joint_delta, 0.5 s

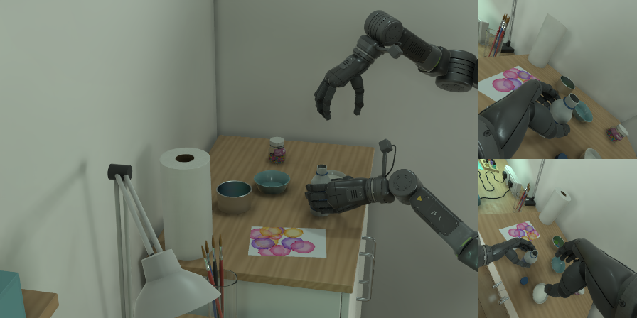R joints 84 20 -51 75 61 -87 15, 607 -74 245, 0 1 -100, 87 50 0, 64, tips 15 8 125, 21 86 126, 4 86 125, -12 87 122, -28 89 109. L joints 36 9 -40 88 -17 -48 122, 644 3 77, 63 -69 -34, -74 -68 1, 52, tips 15 -9 125, 21 -77 126, 4 -76 125, -12 -76 122, -27 -79 109. Torso joints 295. Camera 462 1699 972, 20 -88 -44, -98 -22 -1

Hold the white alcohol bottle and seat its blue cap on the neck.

R500500500500500500500501t500500500i500501500m500500500r500501500l500500500 L500500500500500500500493t500496500i500508500m500504500r500508500l500510500
